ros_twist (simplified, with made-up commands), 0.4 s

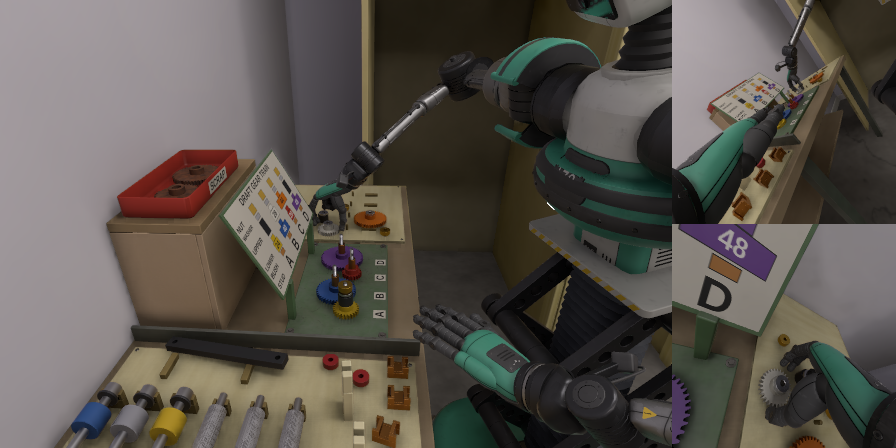R 425 -467 25, 2 -1 -100, 78 -62 2, 64, tips 15 8 125, 23 87 125, 6 87 125, -10 40 66, -21 39 59. L 318 108 50, 15 -44 -88, -31 83 -47, 30, tips 55 -104 74, 27 -144 97, 4 -153 102, -17 -145 98, -40 -122 85. Base. Camera 578 510 547, -15 -87 -47, -98 19 -3

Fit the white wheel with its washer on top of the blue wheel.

right_twist: {linear: {x: 0.000, y: 0.000, z: -0.017}, angular: {x: 0.00, y: 0.00, z: 0.00}}
right_gripper: {position: 0.062}
right_thumb: {thumb_x: -0.001, thumb_y: 0.003, thumb_z: 0.000}
right_index: {index_x: 0.000, index_y: -0.007, index_z: 0.000}
right_middle: {middle_x: 0.000, middle_y: -0.006, middle_z: 0.001}
right_ring: {ring_x: 0.000, ring_y: 0.000, ring_z: 0.000}
right_little: {little_x: 0.000, little_y: 0.000, little_z: 0.000}
left_twist: {linear: {x: 0.000, y: 0.000, z: 0.000}, angular: {x: 0.00, y: 0.00, z: 0.00}}
left_gripper: {position: 0.030}
left_thumb: {thumb_x: 0.000, thumb_y: 0.000, thumb_z: 0.000}
left_index: {index_x: 0.000, index_y: 0.000, index_z: 0.000}
left_middle: {middle_x: 0.000, middle_y: 0.000, middle_z: 0.000}
left_ring: {ring_x: 0.000, ring_y: 0.000, ring_z: 0.000}
left_little: {little_x: 0.000, little_y: 0.000, little_z: 0.000}
cmd_vel: {linear: {x: 0.000, y: 0.000}, angular: {z: 0.000}}
